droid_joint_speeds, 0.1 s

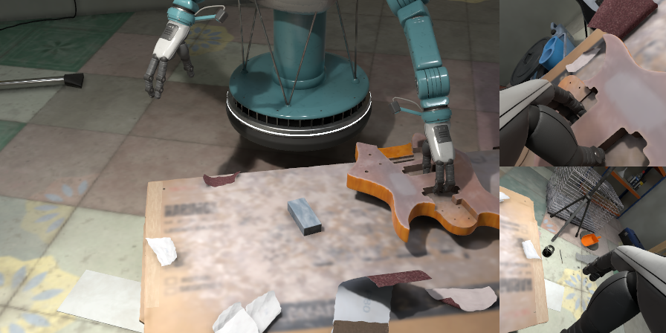R joints 109 2 -113 95 -140 76 -71, 586 47 530, 0 0 -100, 100 0 0, 96, tips 15 -12 123, 21 106 124, 4 106 125. L joints -2 20 37 84 23 -39 20, 328 600 337, -3 -4 -100, -62 -78 5, 43, tips 16 -20 124, 22 -78 125, 5 -79 125. Torso joints 6. Camera 1455 986 1229, -62 -51 -60, -62 78 -3

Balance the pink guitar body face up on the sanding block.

[0.00, 0.00, 0.00, 0.00, 0.00, 0.00, 0.00, 0.00, 0.000, 0.000, 0.000, 0.000, 0.000, 0.000, 0.000, 0.000, 0.000, 0.00, 0.00, 0.00, 0.00, 0.00, 0.00, 0.00, 0.70, 0.000, 0.000, 0.000, 0.000, 0.000, 0.000, 0.000, 0.000, 0.000, 0.000]
